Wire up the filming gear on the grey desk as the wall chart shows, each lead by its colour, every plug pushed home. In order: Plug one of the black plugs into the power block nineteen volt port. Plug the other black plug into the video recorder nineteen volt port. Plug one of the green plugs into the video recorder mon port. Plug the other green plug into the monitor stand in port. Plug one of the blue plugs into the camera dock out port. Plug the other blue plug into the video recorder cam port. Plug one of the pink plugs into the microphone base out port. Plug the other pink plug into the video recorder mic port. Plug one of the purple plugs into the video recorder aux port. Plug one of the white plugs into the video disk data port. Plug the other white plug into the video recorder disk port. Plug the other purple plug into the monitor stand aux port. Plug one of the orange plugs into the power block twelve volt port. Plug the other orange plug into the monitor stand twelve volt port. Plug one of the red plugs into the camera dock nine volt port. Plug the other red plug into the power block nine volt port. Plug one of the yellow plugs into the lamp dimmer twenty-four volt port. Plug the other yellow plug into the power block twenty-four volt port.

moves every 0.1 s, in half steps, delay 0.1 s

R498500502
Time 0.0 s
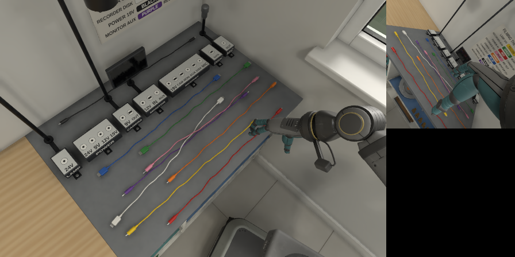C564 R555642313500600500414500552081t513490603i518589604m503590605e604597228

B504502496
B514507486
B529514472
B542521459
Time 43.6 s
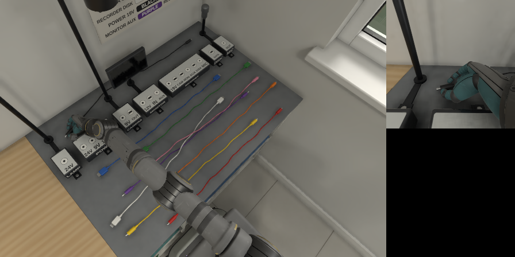C564 R393711349435572476460494591010t514525603i513559606m505536562e493666286

Rt499502501i501493500
Rt499504500i501493500
Rt499505500i501496500
Rt499504499i500495498
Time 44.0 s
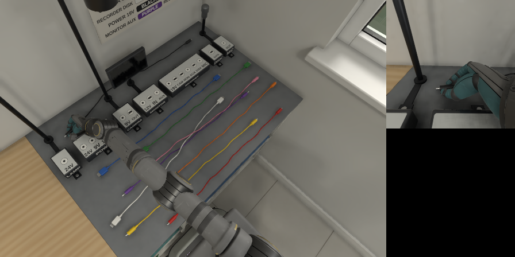C564 R393711349435572476459494591006t514526605i513551606m505536562e493666286

Rt500507497i501492496m500500498
Rt500511496i502489495m500500497
Rt500510496i502492497
Rt499507498i500496499m500500497
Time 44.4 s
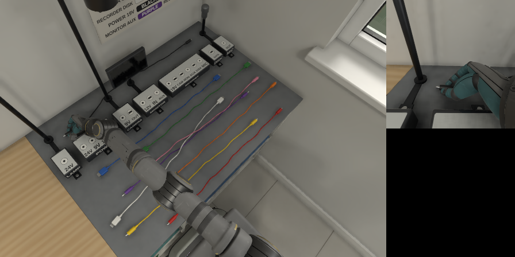C564 R393711349435572476459494591002t514527604i514548605m505537561e493666286

Rt499504499i500498500m500500497
hold
Rm500500498
Ri500496499
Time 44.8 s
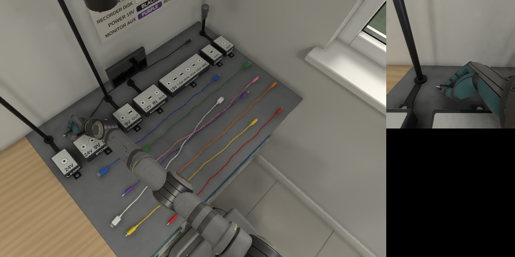C564 R393711349435572476460494591003t514528604i513549605m505537557e493666286

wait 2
R502494500t499505498i501495498
R502488500t499506498i501494498m500501499
R502478500t500507498i501493498m500501498
R502468498
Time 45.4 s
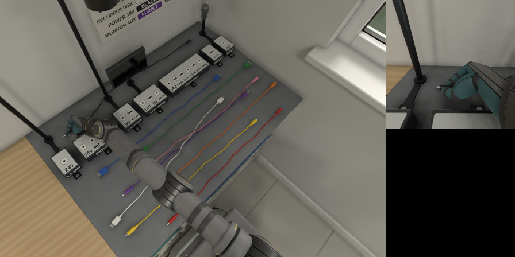C564 R393711349435572476460494591003t514527604i513549605m505537556e493665285

R504454496m500500498
R509444493500498500500
R517438487500496498500e497410484
R528438480498492498500
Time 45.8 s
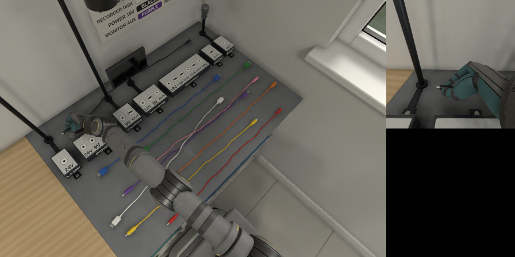C564 R394705349435572476460494591003t514528604i513548605m505538554e492657285

R542450471498490496500
R555466464496486494500
R563482459496484494500t500509498i501492498
R568490455497484492500t501510497i502491497m500500499
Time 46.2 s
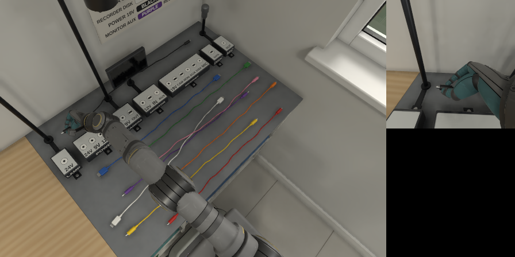C564 R399697345437573473456495590003t514528604i513548605m505538554e494642283

R570494455496486494500t501512497i502489496
R570498455496486494500t501513496i502487495
R566506457t501514495i502486494
R557516462t502515495i503485494
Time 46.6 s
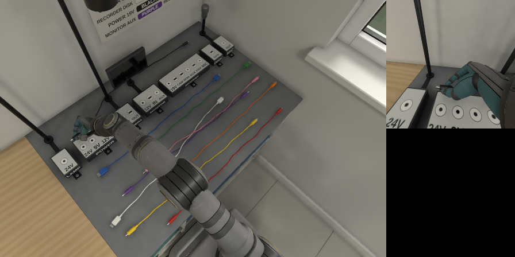C564 R409696338442574467449498586001t514529604i514548605m505538553e500629282

R543524469498496498500t501512496i502488495
R530528476t501511496i501490496
R519528485t500505499i500494498
R513522491t500503499i501497499
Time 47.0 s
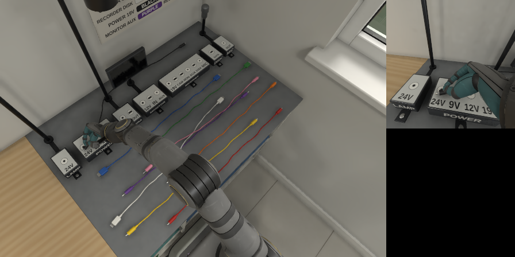C564 R416699333444575465447500585000t514534603i515542603m505537553e505624282

Rt499496502i499504502m500499510
Rt499500502i499500502
hold
hold
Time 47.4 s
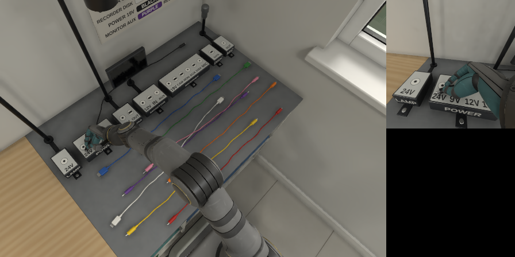C564 R417701332443574465446499584000t513532604i514546606m506536560e506623283

Rt500505498i500494497m500501500
Rt500508496i501491496m500500497
hold
R500502500t500504498i501495498m500499499
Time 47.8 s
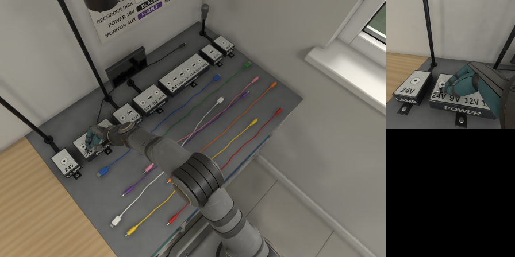C564 R418701332443574464446499584000t513532605i514545606m505537562e506623283

R500488500t499497500i499503500m500500501
R500474502t499492501i498509500m500500502
R500462506498496498500t499491501i498510500
R499458512498488496500
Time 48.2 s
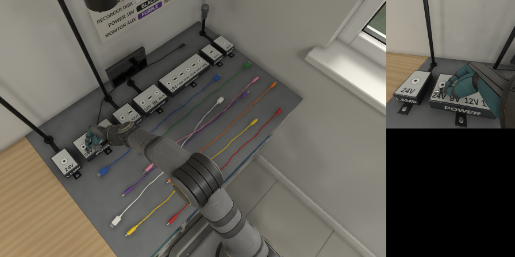C564 R418700332444575464446500584000t513531604i514547605m505536561e506623282

R499462518499478492500t500497500i500503500
R500472522501468488500
R500478524503460486500
R500486526507456487500
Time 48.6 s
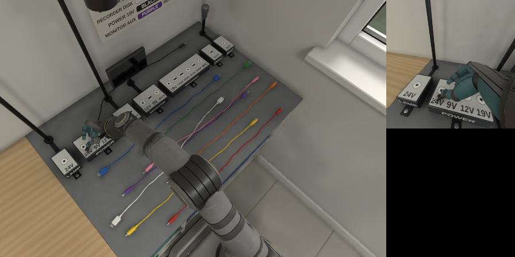C564 R417694333449576459439502579008t512524605i513554605m506536562e505623281

R500488526511454489500
R502492526515458491500
R504492526514464495500
R504492526514474497500
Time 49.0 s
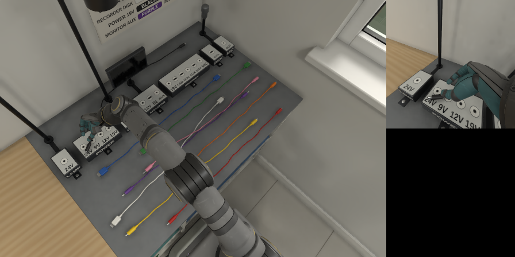C564 R418692337465581453423503564008t513524605i513554605m506536562e502631286

R502494522512482499500
R501496516
R501498510504494500500
hold
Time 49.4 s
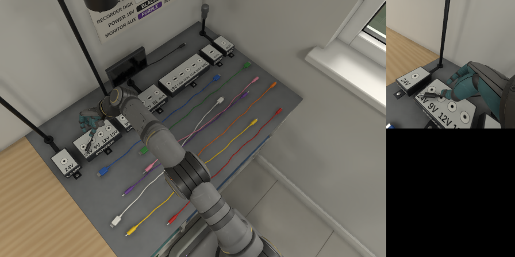C564 R418691340472585455416501554008t513524605i513554605m506536562e502638289

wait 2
R500498500
hold
Rt500496501i499505501
Rt500486502i499517502
